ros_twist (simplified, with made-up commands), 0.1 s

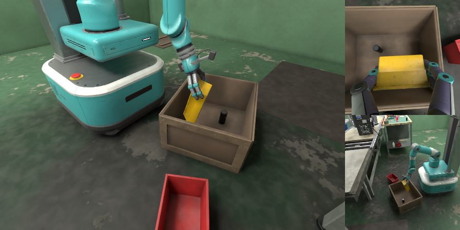R 469 102 228, 48 11 -87, 31 -95 5, 74, tips 0 -46 122, 10 42 123, -10 42 123. Camera 734 -357 540, -51 58 -63, 75 66 0

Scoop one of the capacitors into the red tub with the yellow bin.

twist: {linear: {x: 0.050, y: 0.011, z: 0.076}, angular: {x: 0.01, y: -0.29, z: 0.00}}
gripper: {position: 0.059}
thumb: {thumb_x: 0.000, thumb_y: 0.000, thumb_z: 0.000}
index: {index_x: 0.000, index_y: 0.000, index_z: 0.000}
middle: {middle_x: 0.000, middle_y: 0.000, middle_z: 0.000}
